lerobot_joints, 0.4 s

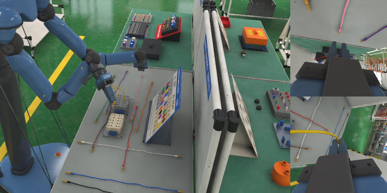R joints -15 20 126 -44 -109 -59, 556 -237 288, 54 -54 -65, 46 -45 76, 8. L joints 11 34 64 -39 -89 -104, 627 464 79, 1 64 -77, -100 2 0, 16. Torso joints 657. Base. Camera 800 -1505 1189, -6 83 -56, 99 11 6
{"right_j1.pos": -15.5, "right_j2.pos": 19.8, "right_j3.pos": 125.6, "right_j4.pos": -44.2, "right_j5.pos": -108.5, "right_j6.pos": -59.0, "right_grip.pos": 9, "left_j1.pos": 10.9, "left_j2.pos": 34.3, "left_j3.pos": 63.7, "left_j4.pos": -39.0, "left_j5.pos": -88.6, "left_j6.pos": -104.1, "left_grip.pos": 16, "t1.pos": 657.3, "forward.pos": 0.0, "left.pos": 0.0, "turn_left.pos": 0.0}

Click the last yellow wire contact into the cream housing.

{"right_j1.pos": -17.7, "right_j2.pos": 16.8, "right_j3.pos": 129.6, "right_j4.pos": -41.0, "right_j5.pos": -110.9, "right_j6.pos": -40.5, "right_grip.pos": 0, "left_j1.pos": 10.9, "left_j2.pos": 34.2, "left_j3.pos": 63.8, "left_j4.pos": -39.0, "left_j5.pos": -88.6, "left_j6.pos": -104.2, "left_grip.pos": 16, "t1.pos": 657.3, "forward.pos": 0.0, "left.pos": -0.1, "turn_left.pos": 0.0}
